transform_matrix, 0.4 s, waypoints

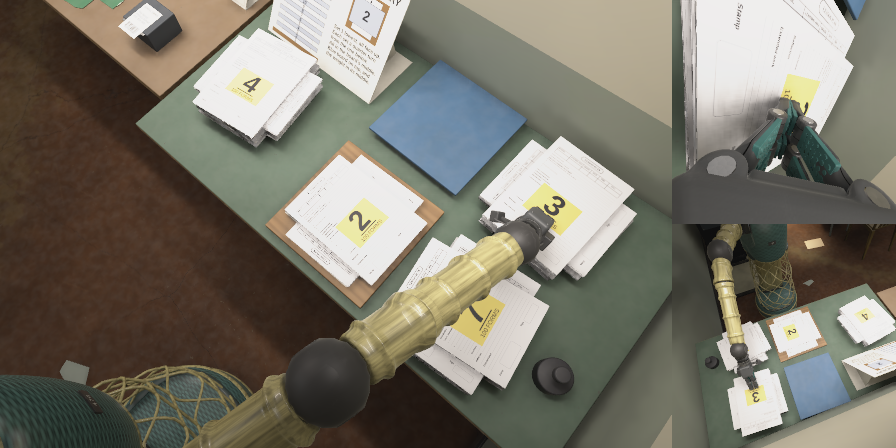R 1137 -435 105, 71 -5 -70, 70 -4 71, 0. Base. Camera 568 -406 1160, 22 28 -93, 67 -74 -7
matrix: 0.066 0.702 0.709 1.137 0.998 -0.044 -0.049 -0.435 -0.003 0.711 -0.703 0.105; gripper: 0.000
base: 0.000 0.000 0.000

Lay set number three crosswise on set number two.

matrix: 0.066 0.701 0.711 1.139 0.998 -0.048 -0.045 -0.408 0.003 0.712 -0.702 0.098
